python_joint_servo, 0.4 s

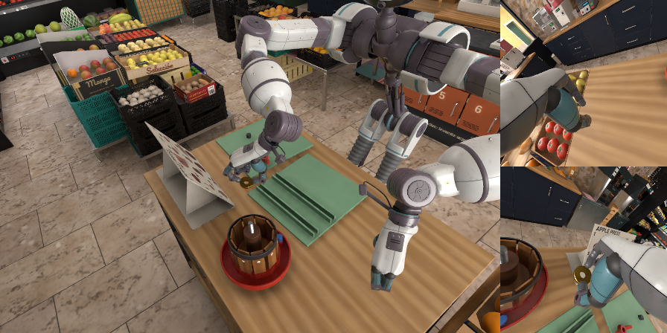R joints 127 9 -109 84 70 -93 116, 809 69 1080, 3 -5 -100, 74 -67 6, 22, tips 24 28 134, 25 86 135, 9 56 79. L joints 136 74 -121 105 58 -66 73, 720 534 1044, 0 0 -100, -83 -55 0, 12, tips 21 -35 153, 23 -81 155, 8 -54 92. Torso joints 485. Base. Camera 1136 698 1806, -36 -64 -68, -82 56 -10
right.servo_j([2.211, 0.152, -1.906, 1.458, 1.224, -1.630, 2.029])
right.gripper.move(0.022)
right.move_thumb(0.024, 0.028, 0.134)
right.move_index(0.025, 0.086, 0.135)
right.move_middle(0.009, 0.056, 0.079)
left.servo_j([2.373, 1.295, -2.113, 1.828, 1.019, -1.149, 1.268])
left.gripper.move(0.012)
left.move_thumb(0.021, -0.035, 0.153)
left.move_index(0.023, -0.081, 0.155)
left.move_middle(0.008, -0.054, 0.092)
torso.move(0.485)
base.move(0.000, 0.000, 0.000)

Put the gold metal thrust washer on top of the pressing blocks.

right.servo_j([2.167, -0.034, -1.856, 1.146, 1.172, -1.504, 1.756])
right.gripper.move(0.007)
right.move_thumb(0.025, 0.041, 0.129)
right.move_index(0.027, 0.074, 0.131)
left.move_middle(0.008, -0.054, 0.093)
